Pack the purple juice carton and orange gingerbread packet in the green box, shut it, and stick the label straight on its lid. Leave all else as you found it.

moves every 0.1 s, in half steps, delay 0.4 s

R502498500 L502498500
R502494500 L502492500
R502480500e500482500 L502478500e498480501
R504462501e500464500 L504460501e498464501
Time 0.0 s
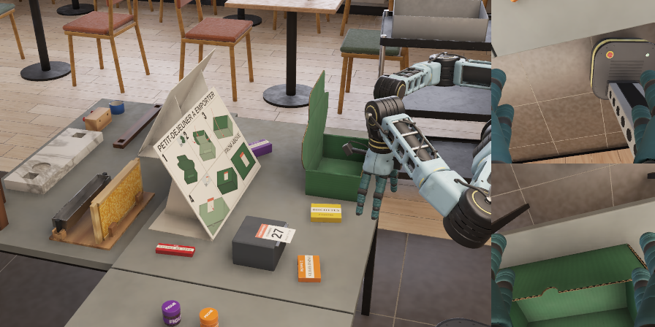C529 R598726657500600500449500414111t519434631i519566631m481566631r481434631e652678711 L575701567500600500551500586112t519566631i519434631m481434631r481566631e608673503

R504446501e500450500 L504446501e498450501
R504440501e498446500 L504442501e498446501
R502444500e498450500 L504446501e498448501
R502458500e499456498 L504458501e500456500
Re500472500 Le502468499
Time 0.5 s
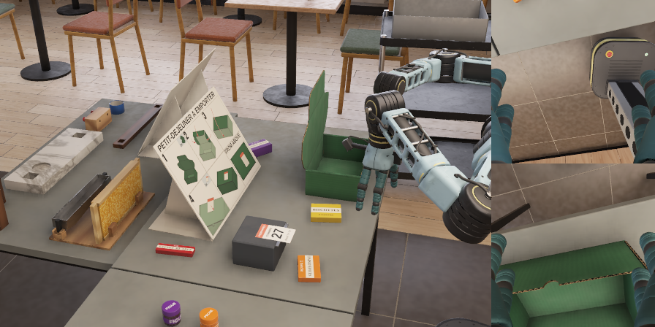C529 R598722657500600500449500414111t519434631i519566631m481566631r481434631e652676711 L575697567500600500551500586112t519566631i519434631m481434631r481566631e608671504

hold
hold
L502498500
hold
hold
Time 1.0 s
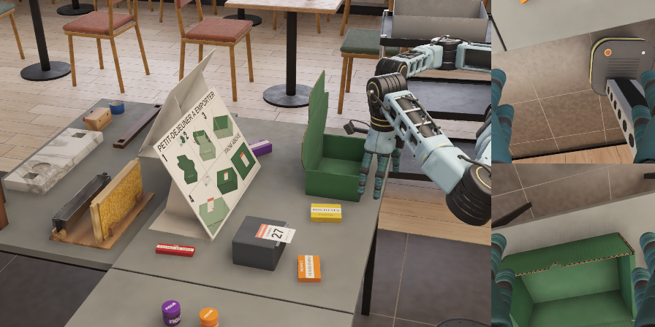C529 R598712657500600500449500414111t519434631i519566631m481566631r481434631e651665711 L575688567500600500551500586112t519566631i519434631m481434631r481566631e608660504

R503486521500486500500t500507500i500493500m500493500r500507500 L500502500500522500500t500498500i500501500m500501500r500499500
R505472547500468500500t500512500i500488500m500488500r500512500 L496508501500546500500t500493502i500510503m500510503r500490503
R506458578500450500500t500512500e519490517 L492514500500574500500t500497500i500503500m500503500r500497500e495514503
R506448594500440500500t500511499i500489499m500489499r500511499e543474541 L487518501500592502500t500493502i500512503m500512503r500488503e497516505
R507444607500432500500t500511500i500489500m500489500r500511500 L486522499500606502500t500502499i500497499m500497499r500503499
R508438611500428502500t500510500i500489500m500489500r500511500 L486522499500612500500t500502499i500497499m500497499r500503499
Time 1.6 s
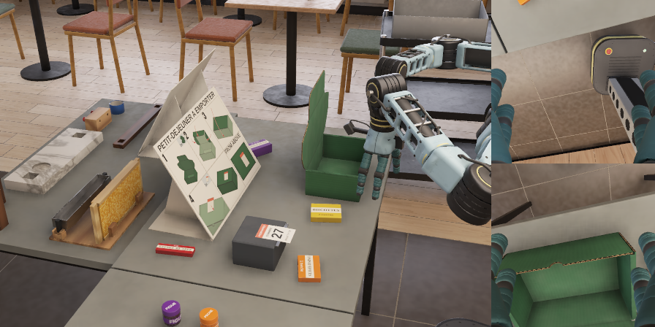C529 R598711659500600500453500412109t519438631i519563631m481563631r481437632e652665712 L575688566501600500556499583112t519565631i519434631m481434631r481566631e609660503

R508438613500426500500i500490501m500490501r500510501 L486524499500614500500
R507436615500424500500t500503500i500497500m500497500r500503500 L486524499500614500500
R507438615502424500500t500507500i500490500m500490500r500510500e539468524 L484524498502614500500r500501499
R507438615502424500500t500516498i500478497m500478497r500522497e537456519 L484522498502614500500e497504503
R508438613502426500500t500499500i500501500m500500499r500499500e530454513 L484522500501614502500
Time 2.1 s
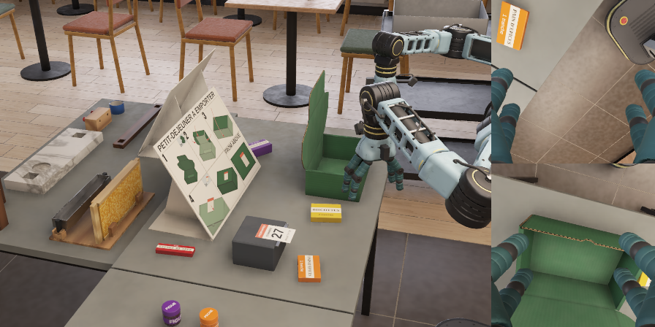C529 R599701678500600500494500400077t519454631i519548631m481548631r481452631e661660720 L572693566500600500595500531106t519562632i519439632m481439632r481560633e608662504

R508438611502426500500i500506500r500494500e525456508 L486524499500614502500
R505440606502430500500e518456502 L484522498500614502500
R507446600502434500500m500507500e508464500 L484524498500614500500
R505454581502446500500e503474497 L484524498500614500500
R505464563502458500500 L484524498500614500500
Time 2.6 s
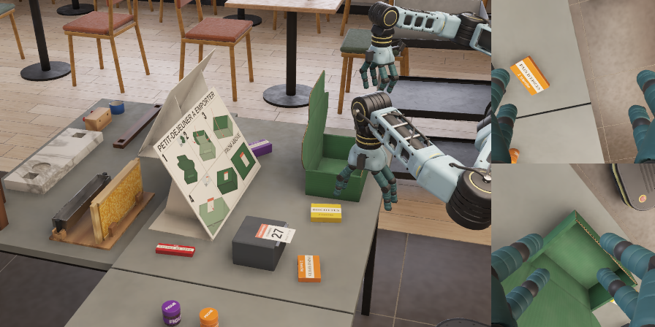C529 R600688703500600499550499413048t519467630i519531631m481531631r481469631e670652726 L568698566501600501585500447110t519563631i519437631m481437631r481563631e608663504

R504478536502474500500 L486522499500608500500
R502490517 L488518499500598502500
L490516500500582502500
L494512499500562502500
L496506499500538500500
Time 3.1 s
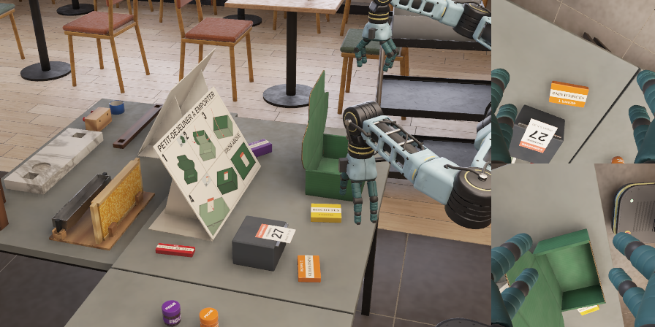C529 R600676723500600499584499445069t519457631i519542631m481543631r481458632e673645726 L564704566501600500513500401110t519563631i519437631m481437631r481563631e607663504

hold
hold
hold
hold
hold
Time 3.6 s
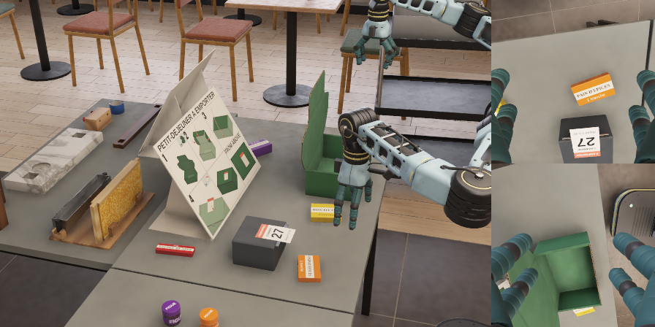C529 R600675725500600500586500450069t519457631i519542631m481543631r481458631e673645726 L561708565501600500455500411110t519563631i519437631m481437631r481563631e606663505

hold
R506498499 L506498499
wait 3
L502498500
hold
hold
B505497506
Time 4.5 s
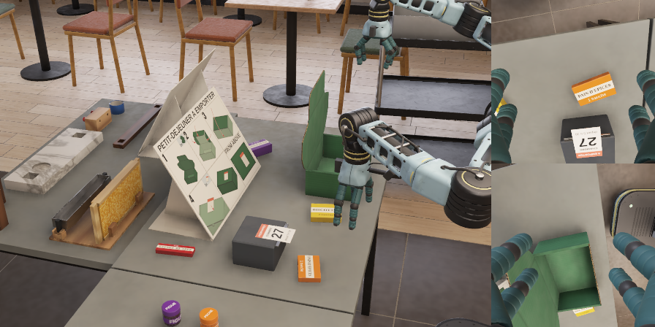C529 R601675725500600500586500450069t519457631i519542631m481543631r481458631e673645726 L561707565500600500454500411110t519563631i519437631m481437631r481563631e607663505

B515491516
B527485527
B536480537
B544476546
B551473553
B555472557
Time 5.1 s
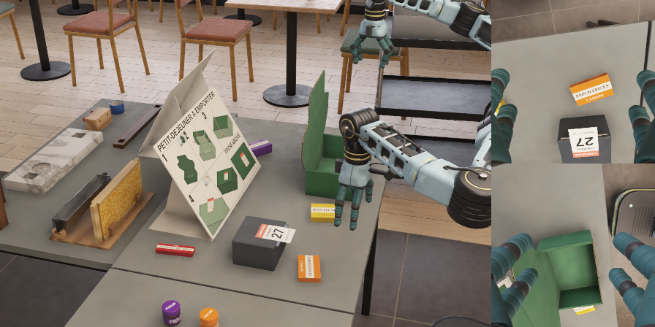C529 R596674726500600500588500452069t519457631i519543631m481543631r481458631e669645728 L561707565500600500457500410110t519563631i519437631m481437631r481563631e607663506

B557471558
B556471557
B553472554
B547475549
B539479541
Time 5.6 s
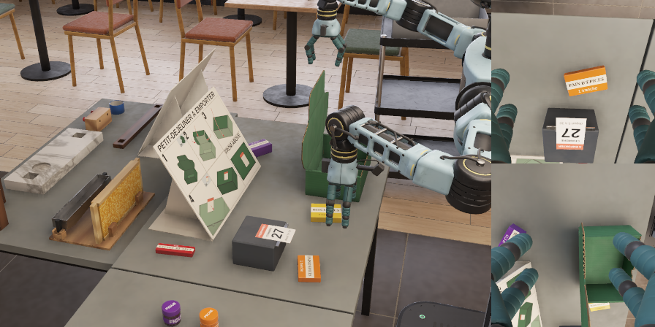C529 R558675732500600499595500469069t519457631i519543631m481543631r481458631e633645746 L553707567501600500474500403110t519563631i519437631m481437631r481563631e610662516

B530484532
B520489521
B509495510
hold
hold
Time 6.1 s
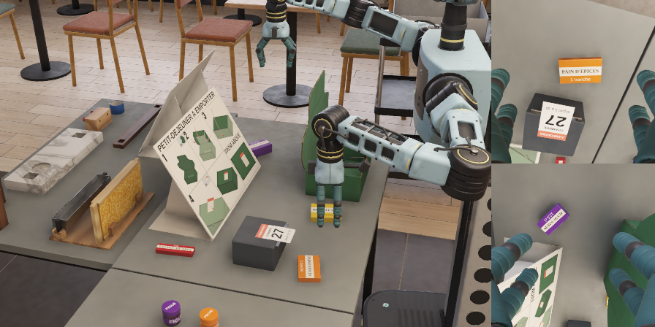C529 R521675731500600499599499487069t519457631i519543631m481543631r481458631e591645758 L546707568501600500492500400110t519563631i519437631m481437631r481563631e612663528

hold
hold
hold
hold
hold
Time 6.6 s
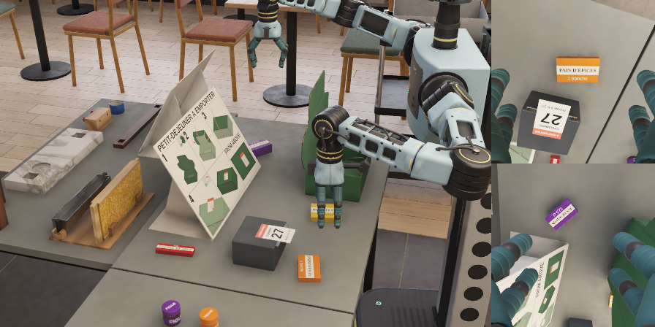C529 R517674729500600500599500489069t519457631i519543631m481543631r481458631e583645760 L546707566500600500495500400110t519563631i519437631m481437631r481563631e612663530

hold
R500522498500514500500 L500522498
R495548495500530500500 L499546498
R492578492500548500500 L495576495
R490594491500560500500 L496590493
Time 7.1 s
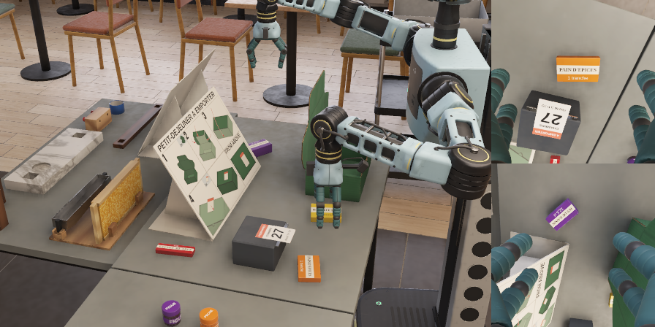C529 R516675729500600500599500489069t519457631i519543631m481543631r481458631e583645759 L546707567501600500495500400110t519563631i519437631m481437631r481563631e612663530

R490606489500568500500 L496596491e497512503
R489612487500572500500 L496594491
R489616487500572502500 L498578493
R489618487500568502500e492544492 L499560496
R492618490500556502500e494540492 L500534498
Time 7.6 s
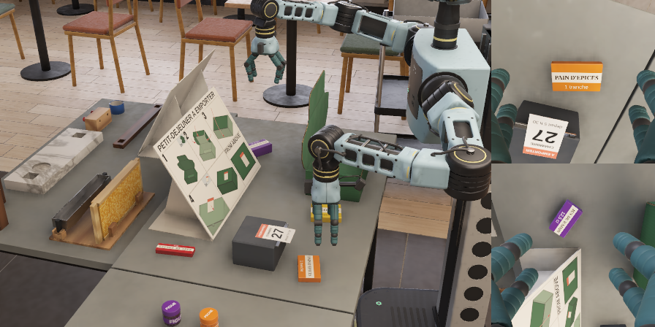C529 R515689727500600500592499460069t519457631i519543631m481543631r481457631e582650760 L544721565501600500495500400110t519563631i519437631m481437631r481563631e612663530

R496616493500542502500
R499608498500524502500 L502504500
R500598500 L502500500500500502500
R502582500
R504564501500500500500
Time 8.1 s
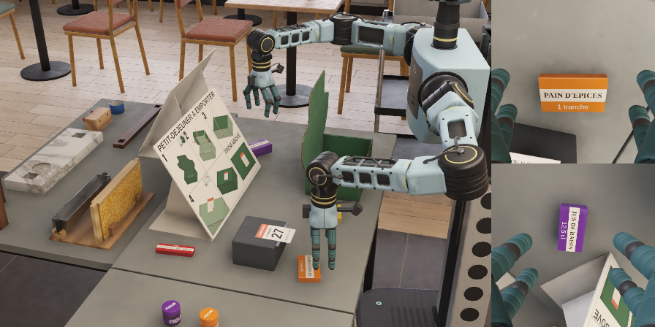C529 R512715724500600500561500421069t519457631i519543631m481543631r481457631e580659759 L544735564501600500495500400110t519563631i519437631m481437631r481563631e610663530

R504536501
hold
hold
hold
R491510494 L493514502
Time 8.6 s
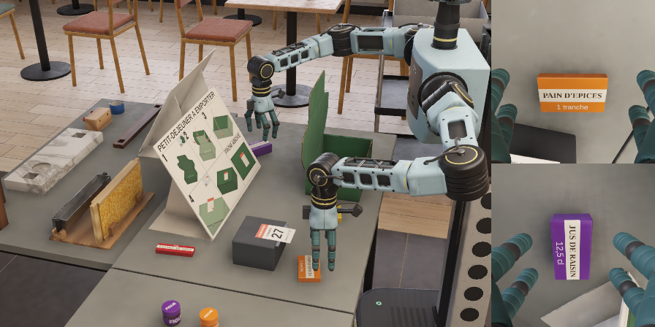C529 R512734724501600500555500416069t519457631i519543631m481543631r481457631e580668757 L544736564500600500494500400110t519563631i519437631m481437631r481563631e610664530

R482520488 L483528502
R482530488 L477538503
R489532493 L477538501e449456514
R499532498 L483534502e454462513
R502532500 L491530502e462468513
R504532501 L493528502e464474514
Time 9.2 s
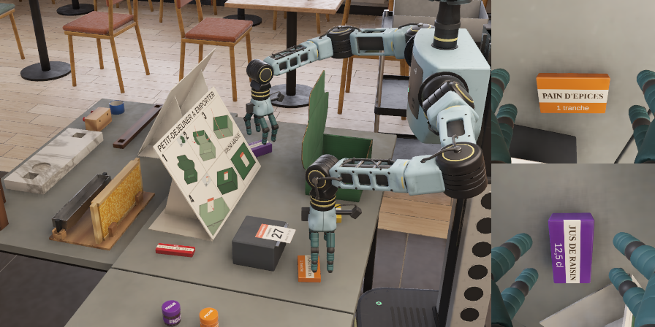C529 R510737723501600500555500416069t519457631i519543631m481543631r481457631e579670755 L542738564500600500494500400110t519563631i519437631m481437631r481563631e607661530

R502530500 L494526501e463476516
R502522500 L494518501e472482512
Le484492506
hold
hold
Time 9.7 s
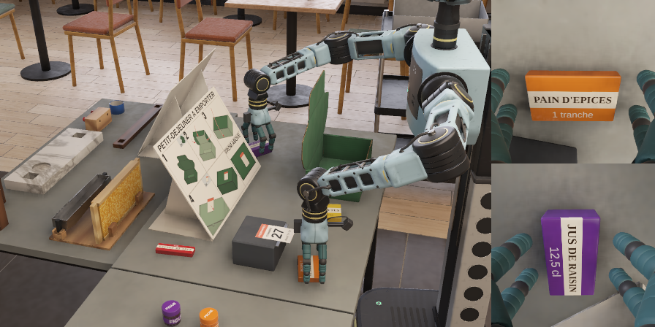C529 R509744722501600500555500416069t519457631i519543631m481543631r481457631e577673752 L538746564500600500495500400110t519563631i519437631m481437631r481563631e597654533

hold
Rt500506500i500495500m500494501r500505500 Lt500494500i500505500m500505500r500494500
Rt500512500i500489500m500487501r500511500 Lt500488500i500511500m500511500r500488500
Rm500488500 Lt500488500m500511500r500488500
Rt500512500i500488500m500488500r500512500 Lt500489500i500510500m500510500r500488500
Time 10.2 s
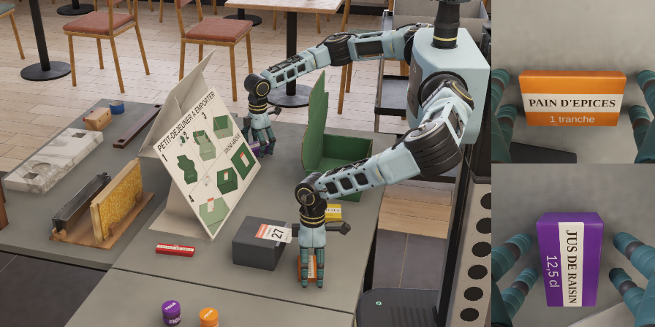C529 R509747722500600500555500416069t519457631i519543631m481543631r481457631e577674751 L537749564500600500495500400110t519563631i519437631m481437631r481563631e594652534

Rt500511500i500488500m500488500r500512500 Lt500490500i500510499m500510499r500489500
Rt500502499i500496499m500496499r500504499 Lt500499500i500499500m500499500r500499500
Rt500506498i500488497m500488497r500511497 Lt500494501i500510501m500510501r500491501
Rt500513496i500479494m500478493r500521494 Lt500487501i500521502m500521502r500480501
Rt500516495i500475492m500475491r500525492 Lt500482500i500530500m500530500r500473499
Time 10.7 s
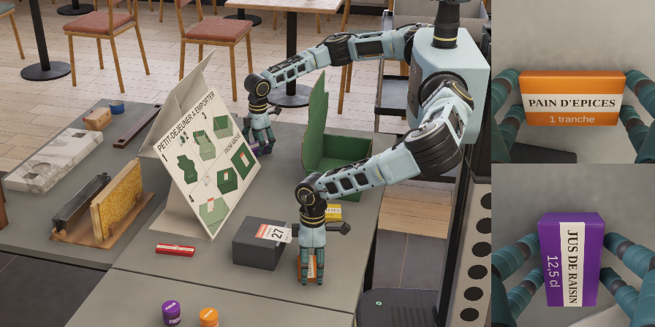C529 R508747722500600500555500416050t519467631i519534632m481533632r481466632e577674751 L537749564500600500495500400089t519552631i519446632m481447632r481552631e594652534

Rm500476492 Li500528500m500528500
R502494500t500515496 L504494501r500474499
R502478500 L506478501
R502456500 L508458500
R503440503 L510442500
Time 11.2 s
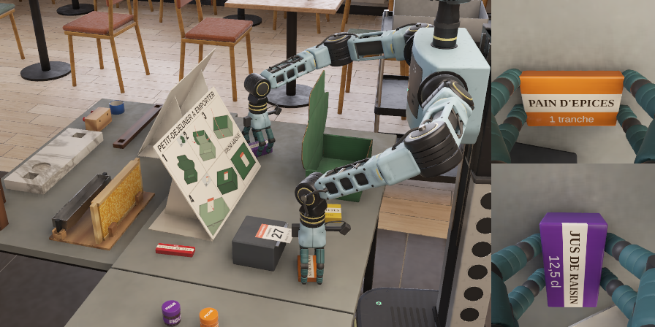C529 R508747722500600500555500416042t519471630i519529631m481529631r481470631e577674751 L537749564500600500495500400083t519548631i519449632m481449632r481549631e594652534

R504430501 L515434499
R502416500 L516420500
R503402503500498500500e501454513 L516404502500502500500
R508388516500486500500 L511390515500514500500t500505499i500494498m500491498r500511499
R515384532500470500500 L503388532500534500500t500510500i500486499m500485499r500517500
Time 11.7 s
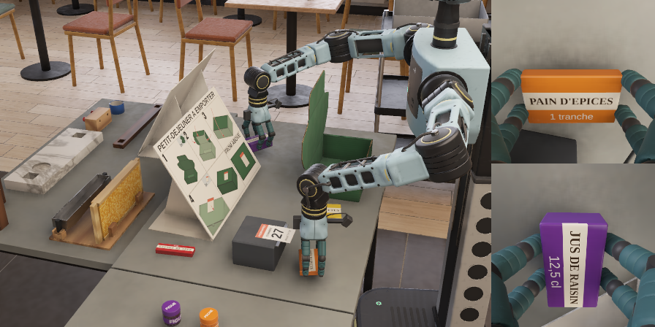C529 R508741722500600500555500416042t519471630i519529631m481529631r481470631e578671753 L538743564500600500495500400083t519548631i519449632m481449632r481548631e599654532

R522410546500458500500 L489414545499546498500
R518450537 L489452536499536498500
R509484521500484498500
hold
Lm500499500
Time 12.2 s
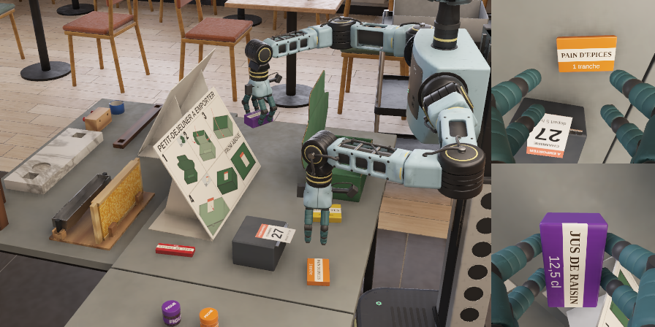C529 R509720724499600500561501421042t519471630i519529631m481529631r481470631e579662757 L540722566499600501487500401059t519539631i519464632m481465632r481535631e608662530

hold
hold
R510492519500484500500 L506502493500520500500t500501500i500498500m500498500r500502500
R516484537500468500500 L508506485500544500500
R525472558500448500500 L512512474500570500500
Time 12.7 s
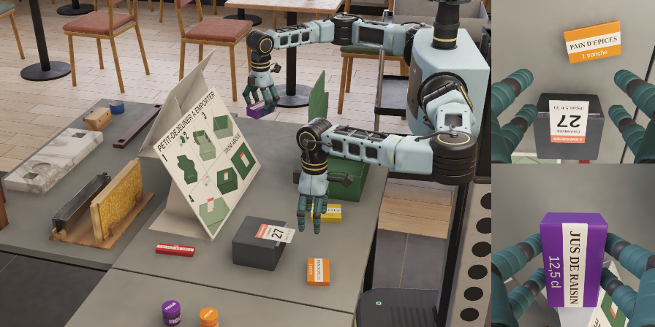C529 R511714728500600500571500430042t519471630i519529631m481529631r481470631e581660760 L538717571500600500471500404069t519543631i519458631m481458631r481543631e604655531

R531468569498438500500 L516514469500586500500t500501500
R533466574498434500500 L517518463500598500500
R531470569500436500500 L517520463500604502500
R525474559500446500500 L515532463498606501500
R520478546500458500500 L515544464498602501500e522524501
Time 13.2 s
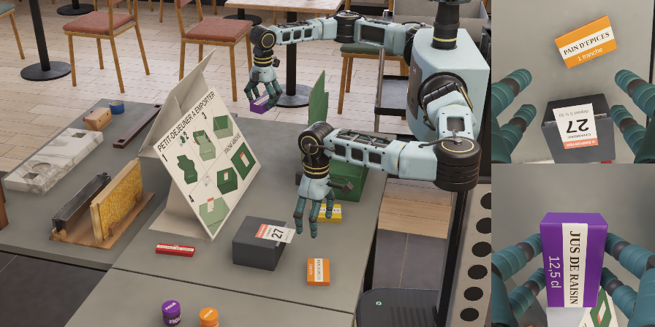C529 R514711735500600501585500447042t519471630i519529631m481529631r481470631e584659763 L539718568500600500445500416072t519544631i519456631m481456631r481544631e606659531

R514486528500474500500 L509564471498586500500e515510499
L505578481498568500500e502496499
L500576490500548500500e490490500
L501562494500532502500e488484499
L501536496500518502500e492492500
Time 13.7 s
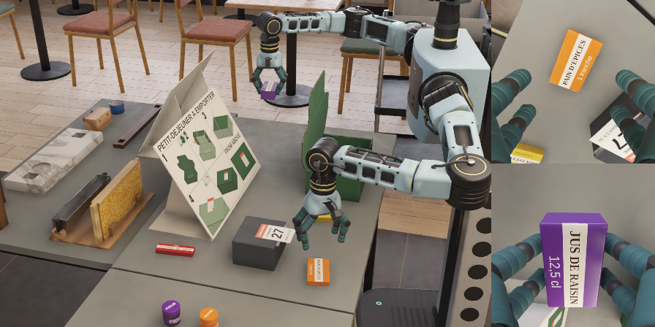C529 R519705748500600499599500486042t519471630i519529631m481529631r481470631e592658770 L542725560500600501402500479072t519544631i519456631m481456631r481544631e613670530

Le494496501
hold
hold
hold
L502512509
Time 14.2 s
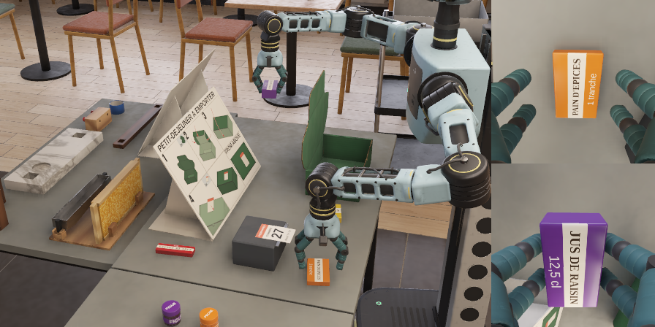C529 R519705749500600500599500489042t519471630i519529631m481529631r481470631e593658771 L542739557500600500400500510072t519544631i519456631m481456631r481545631e612668530

L501526515
L501534515
L501534506
L500532502
L502530500
L502520500
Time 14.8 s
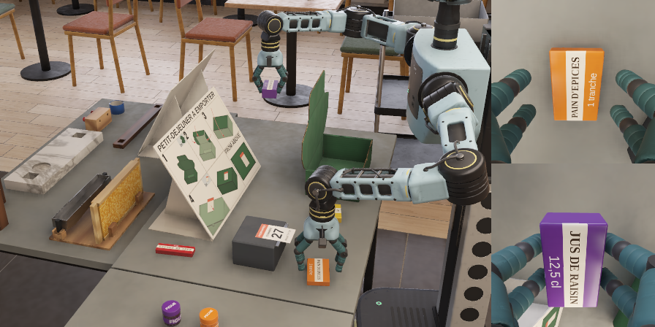C529 R520705749500600500599500489042t519471630i519529631m481529631r481470631e593658771 L542741559500600500400500510072t519544631i519456631m481456631r481545631e610666530

hold
hold
hold
Lt500494500i500506500m500506500r500494500
Lt500488500i500512500m500512500r500488500
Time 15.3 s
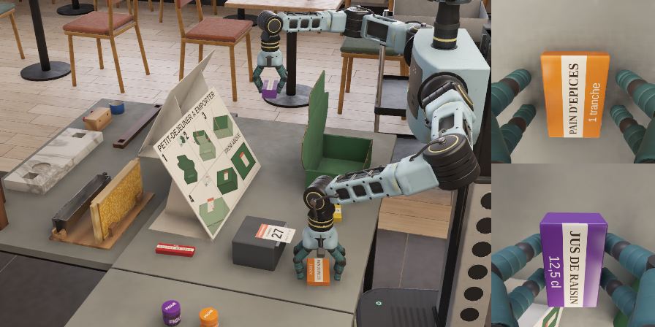C529 R519705749500600500599500489042t519471630i519529631m481529631r481470631e593658771 L542749560500600500400500510072t519544631i519456631m481456631r481545631e603658531

Lt500488500i500512500m500512500r500488500
Lt500488500i500512500m500512500r500488500
Lt500499500i500502500m500502500r500498500
Lt500494499i500510499m500510499r500490499
Lt500488497i500520496m500519496r500481496
Lt500483496i500527493m500526493r500475493
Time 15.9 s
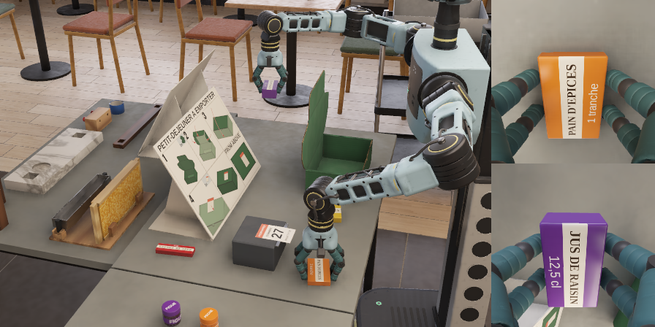C529 R520705749500600500599500489042t519471630i519529631m481529631r481470631e593658771 L542749560500600500400500510053t519534631i519465631m481465631r481535631e603658531

hold
Li500525493
L502494499r500477494
L504478499
L506458499
L508444500
L508436500
L509424498
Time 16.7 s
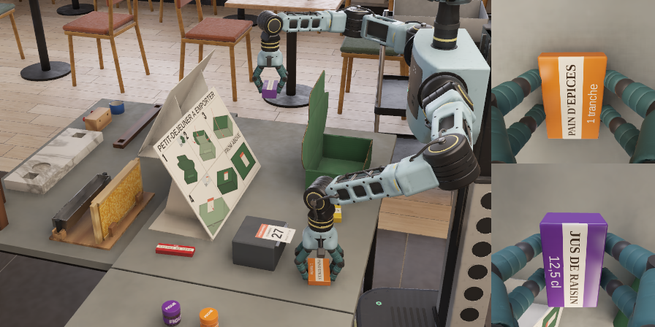C529 R520705749500600500599500489042t519471630i519529631m481529631r481470631e593658771 L541748559500600500400500510048t519532631i519467631m481468631r481532631e603658531

L508410500
L507398512
L505392532
L501404564
L494424591
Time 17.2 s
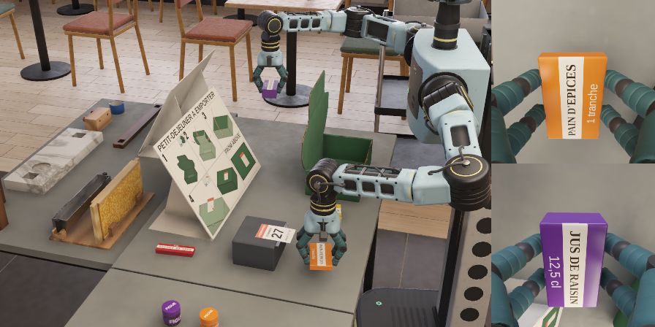C529 R520705749500600500599500489042t519471630i519529631m481529631r481470631e593658771 L542735559499600500400499510048t519532631i519467631m481468631r481532631e613670531

L486446610
L478462616e405340537
L462470614e397356559
L448474613e393388577
L429478604504502501500
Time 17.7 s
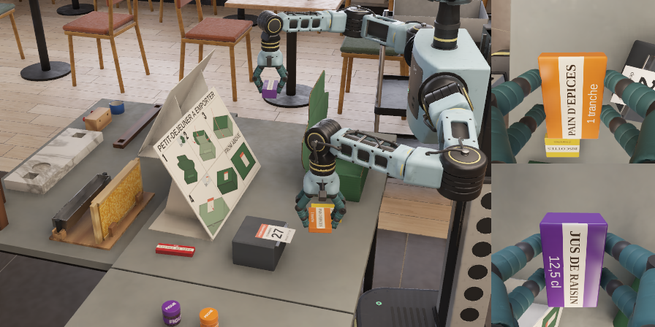C529 R520705749500600500599500489042t519471630i519529631m481529631r481470631e593658771 L542715571500600499400500510048t519532631i519467631m481468631r481532631e609664530

L419480598
L417482589
L421482582503502503500
L434486566
L451488550
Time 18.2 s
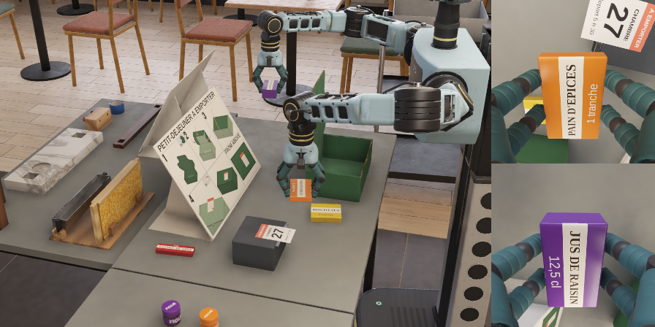C529 R520705749500600500599500489042t519471630i519529631m481529631r481470631e593657771 L530709594501600499401501510048t519532631i519467631m481468631r481532631e586634543

L472494530
hold
hold
hold
hold
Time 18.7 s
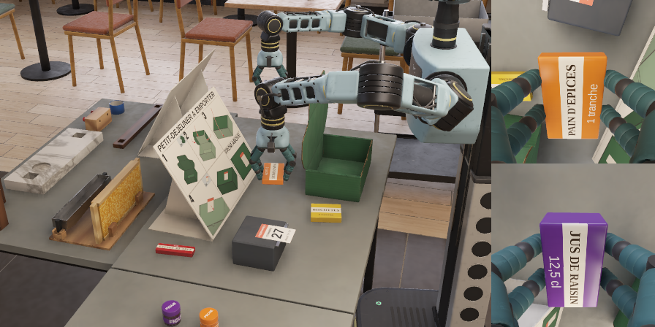C529 R519705750500600500599500489042t519471630i519529631m481529631r481470631e593657771 L515706609500600499401500511048t519532631i519467631m481468631r481532631e571628560

hold
hold
L501498496
hold
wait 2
Rt500514497m500476491
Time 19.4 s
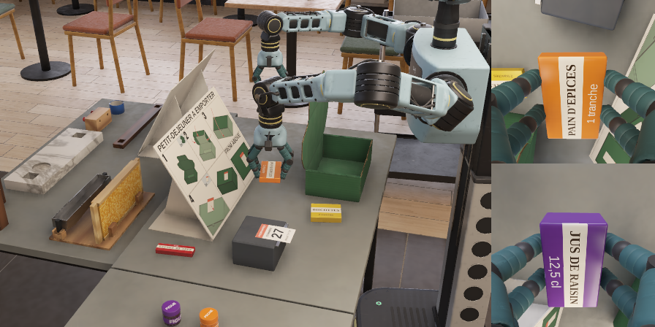C529 R520705749500600500599500489042t519471630i519529631m481529631r481470631e593657771 L514706611500600500401500511048t519532631i519467631m481468631r481532631e570628562

hold
B499500500
B493502497
B482504491
L507498498500500500500 B469507484
B457510479
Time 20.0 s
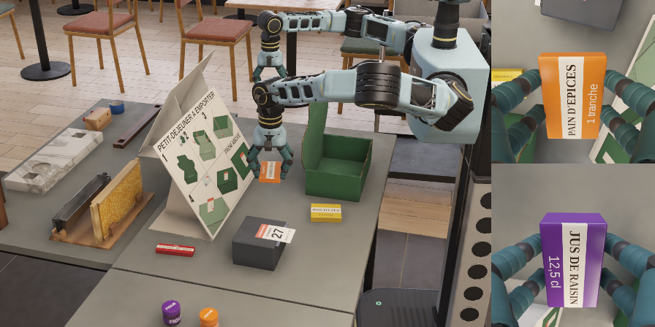C529 R520705749500600500599500489042t519471630i519529631m481529631r481470631e593657771 L514706610500600500401500511048t519532631i519467631m481468631r481532631e570629562

L511494497 B448513475
B442515472
L501500496 B438516470
B438516469
B442515471
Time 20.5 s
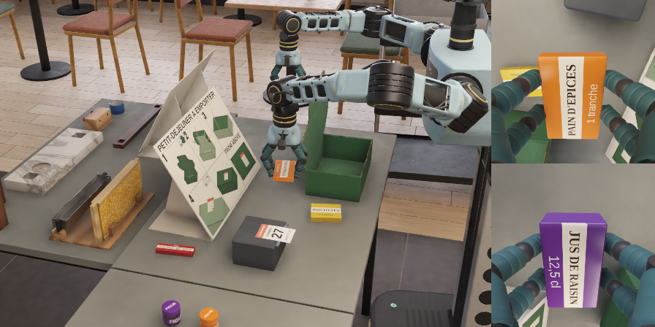C529 R539705751500600500599500484042t519471630i519529631m481528630r481470631e610657769 L526706612500600500401500516048t519532631i519467631m481468631r481532631e578628560

B448513474
B456510479
B467508484
B480505490
hold
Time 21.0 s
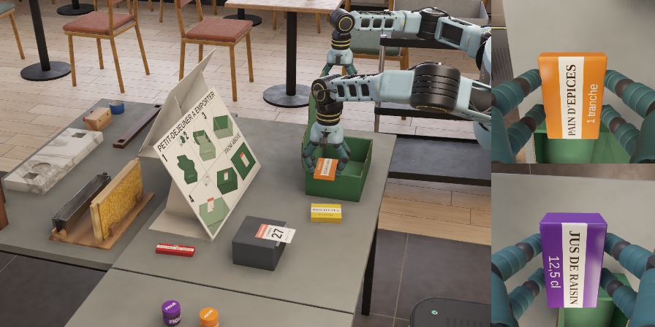C529 R577705749500600500597500474042t519471630i519529631m481528630r481470631e652657759 L550706612500600500403500526048t519532631i519467631m481468631r481532631e598629556

hold
hold
hold
hold
hold
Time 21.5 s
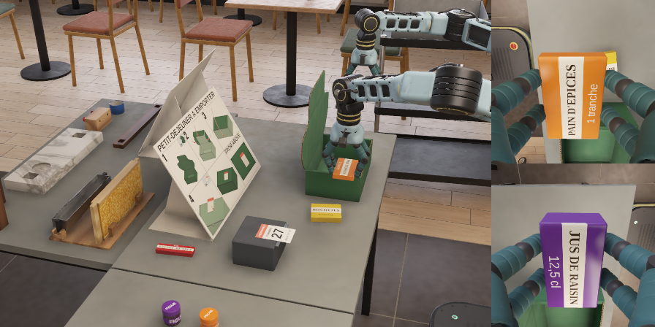C529 R596705747500600500595500469042t519471630i519529631m481529630r481470631e672657753 L563706611500600500405500531048t519532631i519467631m481468631r481532631e607629554

hold
hold
hold
hold
hold
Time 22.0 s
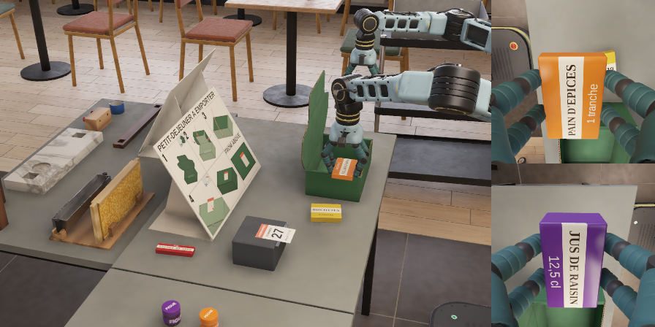C529 R596705747500600500595500469042t519471630i519529631m481528630r481470631e672657754 L562706612500600500405500530048t519532631i519467631m481468631r481532631e607628553

L503498497
L498496489500498500500
L493492469500496500500
L490486440500492500500
L486478406500486500500e529498447
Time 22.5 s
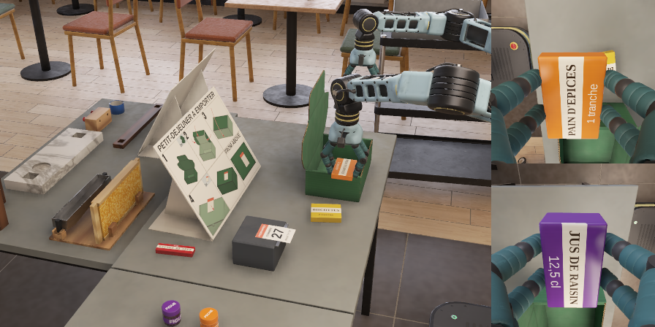C529 R595705747500600500595500469042t519471630i519529631m481528630r481470631e672657754 L562706612500600500405500530048t519532631i519467631m481468631r481532631e607629553

L487472375500480500500e543496434
L494470355500476500500e556498423
L507474345498474500500e563508417
L519482346498472500500e570520416
L531492355498474500500e571530420
